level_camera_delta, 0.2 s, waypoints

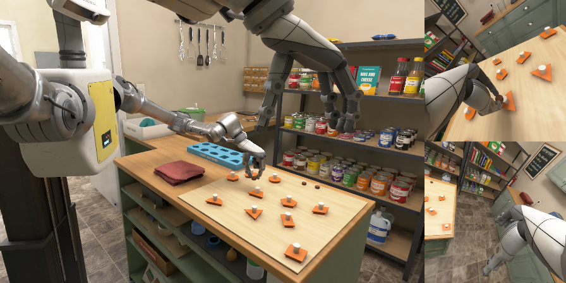R 132 79 371, 0 100 0, 99 0 10, 104, tips 9 -10 133, 25 112 135, 7 113 135, -11 113 131. L 173 419 935, 5 100 -2, -93 5 37, 6, tips 16 -33 134, 17 -64 136, 7 -48 75, -11 -44 66. Base. Camera 515, 0 28 96, 100 0 0

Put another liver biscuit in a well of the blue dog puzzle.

R500500500500500500500 L492500559500493500494t500497500i500503499m500500500r500500500 B500500500
